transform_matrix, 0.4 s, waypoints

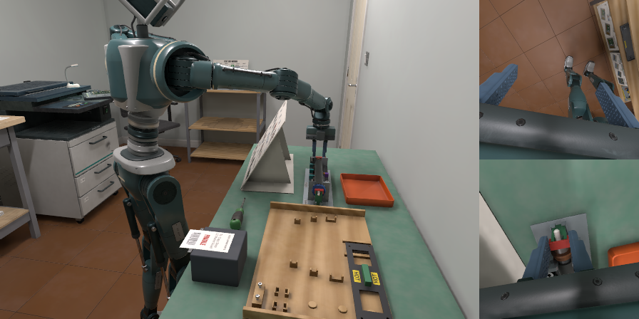R 584 -341 68, -1 -2 -100, 63 -77 1, 27. L 366 328 270, 0 0 -100, 0 -100 0, 110. Base. Camera -459 -1138 532, 58 73 -35, 78 -62 -1
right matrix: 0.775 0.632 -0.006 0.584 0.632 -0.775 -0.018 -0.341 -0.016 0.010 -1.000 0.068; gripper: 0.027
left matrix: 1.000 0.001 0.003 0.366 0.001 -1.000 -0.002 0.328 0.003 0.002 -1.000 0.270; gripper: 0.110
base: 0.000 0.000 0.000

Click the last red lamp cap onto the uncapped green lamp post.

right matrix: 0.775 0.632 -0.006 0.584 0.632 -0.775 -0.016 -0.341 -0.015 0.009 -1.000 0.069; gripper: 0.000
left matrix: 1.000 0.001 0.002 0.367 0.001 -1.000 -0.002 0.328 0.002 0.002 -1.000 0.270
